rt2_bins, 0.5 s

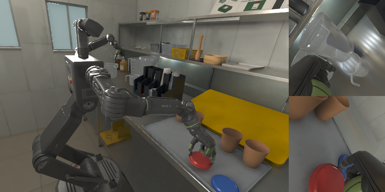R 303 -719 50, -15 -9 -99, 47 -88 1, 51, tips 15 2 125, 15 92 126, 6 45 67, -10 41 59, -22 41 53. L 487 449 298, 3 17 -99, -100 9 -1, 69, tips 15 12 123, 15 -101 125, 6 -43 74, -9 -41 66, -21 -39 59. Base. Camera -211 -995 512, 54 76 -36, 83 -56 6

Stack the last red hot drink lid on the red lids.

0 146 204 164 127 128 179 158 128 128 128 128 128 128 128 128 128 128 129 128 128 128 128 128 128 128 128 128 128 72 128 128 128 128 128 128 128 128 128 128 128 128 128 128 128 128 128 128
